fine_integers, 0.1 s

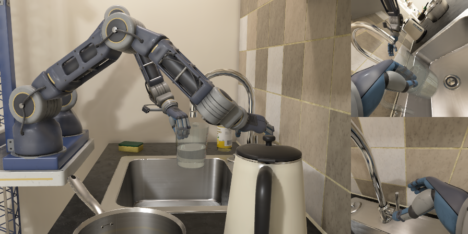R 857 -210 343, 15 76 -64, 99 -12 10, 70, tips 12 -2 104, 18 80 105, 4 81 105, -11 81 102. L 653 15 285, 16 -24 -96, -51 81 -29, 0, tips 13 -34 104, 18 -44 104, 5 -43 104, -10 -44 103. Camera 591 -1187 546, 4 99 -16, 100 -4 0
85681,-20951,34268,-18016,-16786,-9421,6963,1237,-177,10421,1791,8020,10507,380,8071,10480,-1054,8089,10199,65313,1543,28531,-8332,29065,-4238,0,1259,-3367,10411,1808,-4434,10440,515,-4258,10431,-998,-4360,10277

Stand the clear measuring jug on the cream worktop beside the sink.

81794,-22733,36300,-17999,-16794,-9394,6953,1208,-155,10458,1786,8041,10503,338,8137,10533,-1048,8069,10230,65024,5592,30190,-10370,28171,-4109,0,896,-6366,8698,1605,-2789,9580,440,-3446,9993,-898,-3551,9875
